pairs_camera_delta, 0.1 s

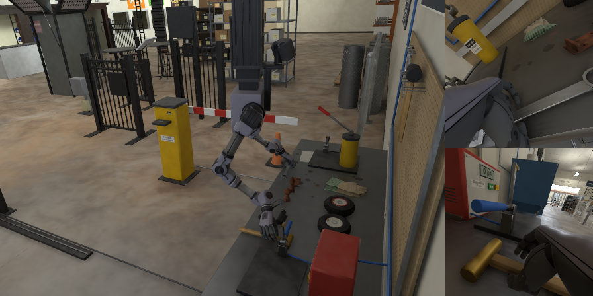R 289 481 1716, 38 93 4, -46 23 -86, 39, tips 15 20 124, 23 74 125, 5 74 125, -13 74 122, -34 75 109. L 514 158 2461, 5 91 42, -98 -3 17, 20, tips 16 -22 108, 23 -71 110, 5 -43 75, -11 -40 66, -27 -37 60. Base. Camera 1196, -5 -91 -42

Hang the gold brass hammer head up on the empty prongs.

R: position x=+2 y=+3 z=+1 rotation rx=+0.1 ry=-0.1 rz=+0.1 grip=-1 thumb thumb_x=+0 thumb_y=+1 thumb_z=+0 index index_x=+0 index_y=+0 index_z=+0 middle middle_x=+0 middle_y=+0 middle_z=+0 ring ring_x=+0 ring_y=+0 ring_z=+0 little little_x=+0 little_y=+0 little_z=+0 | L: position x=+0 y=+3 z=+1 rotation rx=+0.1 ry=+0.0 rz=+0.0 grip=-1 thumb thumb_x=+0 thumb_y=+0 thumb_z=+0 index index_x=+0 index_y=+0 index_z=+0 middle middle_x=+0 middle_y=+0 middle_z=+0 ring ring_x=+0 ring_y=+1 ring_z=-1 little little_x=+0 little_y=+0 little_z=+0 | base forward=+0 left=+0 turn_left=+0.0
